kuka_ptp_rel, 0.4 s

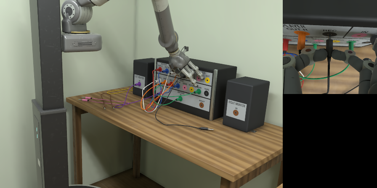R joints 54 56 39 116 30 -13 18, 648 -126 223, 56 13 -82, 21 -98 -1, 7, tips 0 -17 157, 30 95 176, 0 13 160, -30 95 176. Torso joints 988. Camera -420 -1528 599, 47 84 -27, 88 -48 3

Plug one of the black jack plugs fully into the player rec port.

GRIP(10.4)
SET_thumb({thumb_x 0.0, thumb_y -21.5, thumb_z 12.7})
SET_middle({middle_x 0.0, middle_y 31.3, middle_z 21.7})
